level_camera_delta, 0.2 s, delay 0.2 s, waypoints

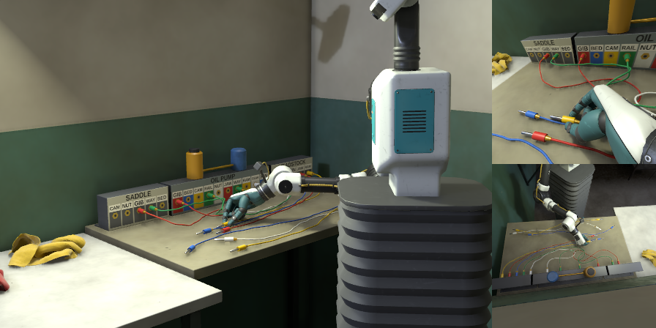R -63 609 2090, -47 71 -52, -72 2 69, 1, tips 15 35 125, 16 58 126, 7 44 69, -10 40 61, -21 39 55. Base. Camera 1442, 0 20 98, 100 1 0

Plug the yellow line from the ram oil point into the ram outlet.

R503487503500500499499t501511496i502488496m500500495r500500497l500501497 B500500500
